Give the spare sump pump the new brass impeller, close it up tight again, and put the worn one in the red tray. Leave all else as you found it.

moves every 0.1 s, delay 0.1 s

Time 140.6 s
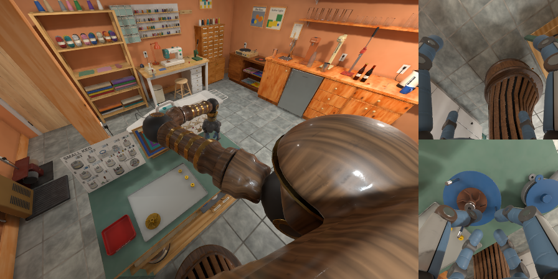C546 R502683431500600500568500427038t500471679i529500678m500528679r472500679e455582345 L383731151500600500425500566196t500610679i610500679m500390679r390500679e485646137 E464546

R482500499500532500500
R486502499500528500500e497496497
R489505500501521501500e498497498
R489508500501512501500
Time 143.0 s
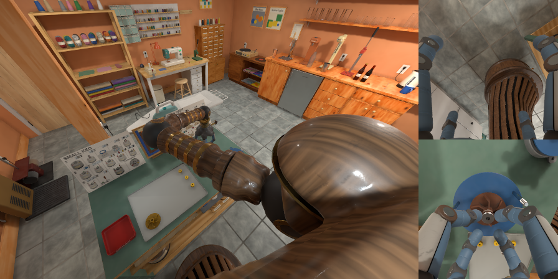C546 R492697431500600500492500400038t500471679i529500678m500528679r472500679e454587342 L383731151500600500424500566196t500610679i610500679m500390679r390500679e486646137 E464546

R501515499500515500500t500503500i498500500m500498500r502500500e504509502
R502512499501512500500t500508500i493500500m500492500r508500500e503506502
R501507500501509500500t500511500i489500500m500489500r511500500
R501503500500505500500t500504498i494500497m500493497r506500497
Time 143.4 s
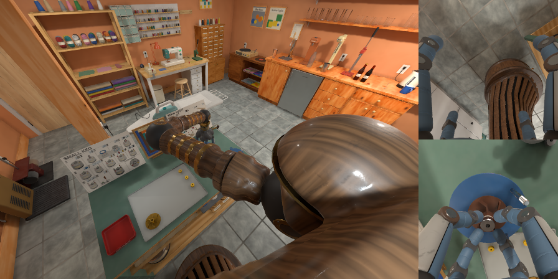C546 R492703431500600500472500404029t500476679i525500679m500524679r476500679e455590343 L383731151500600500424500566196t500610679i610500679m500390679r390500679e485646137 E464546

Rt500501500i499500500m500499500r501500500
Rt500505498i495500498m500493497r507500497
Rt500513494i485500493m500483492r517500492
R502500499500496500500t500518490i475500486m500474485r526500485
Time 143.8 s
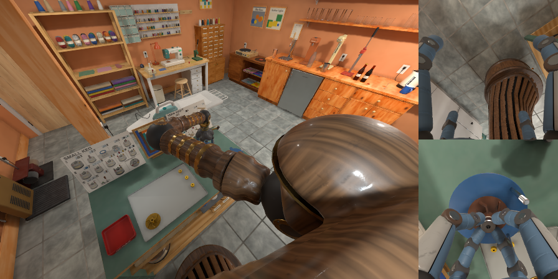C546 R492703431500600500469500405022t500480679i521500678m500521679r479500679e455591343 L383731151500600500424500566196t500610679i610500679m500390679r390500679e485646137 E464546

R502500499500480500500t500519489i475500485m499473484r526500484e500523491
R501499499500462500500t500518490m500474484
R501499499500453500500i477499486
R501499499500452501500
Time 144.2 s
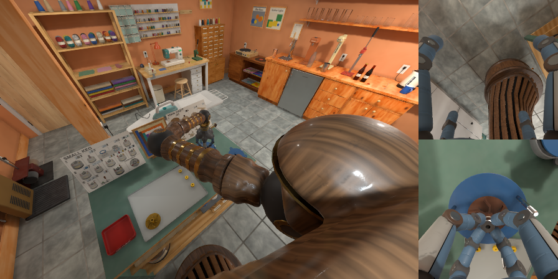C546 R492703431501600500507500400020t500481678i519501678m499520678r480499678e455597340 L383731151500600500425500566196t500610679i610500679m500390679r390500679e486646137 E464546

R501499499500452501500
R501499499500452500500
R501499499500452500500e502510497
R501499499500453500500
